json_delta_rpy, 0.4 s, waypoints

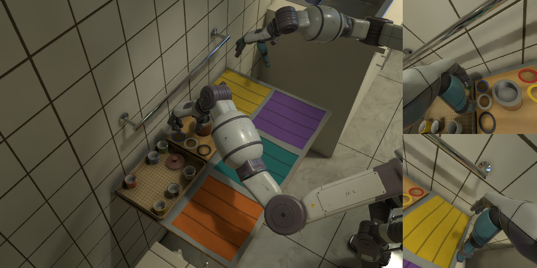R 833 -160 166, 0 0 -100, 100 0 0, 119, tips 21 -14 152, 30 130 154, 6 130 155. L 880 291 130, 0 0 -100, -96 -26 0, 47, tips 21 -25 153, 30 -91 154, 5 -93 154. Base. Camera 310 1066 1278, 35 -52 -78, -85 -52 -2

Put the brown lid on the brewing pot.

{"right": {"position": {"x": 0.1, "y": 0.1, "z": -0.1}}, "left": {"position": {"x": 5.5, "y": 70.1, "z": -11.6}, "rotation": {"roll": 0.2, "pitch": -0.2, "yaw": 10.3}, "grip": 0.33, "thumb": {"thumb_x": 0.0, "thumb_y": -3.3, "thumb_z": 0.0}, "index": {"index_x": 0.0, "index_y": 3.7, "index_z": 0.0}, "middle": {"middle_x": 0.0, "middle_y": 2.8, "middle_z": 0.0}}, "base": {"forward": 0.0, "left": 0.2, "turn_left": 0.0}}
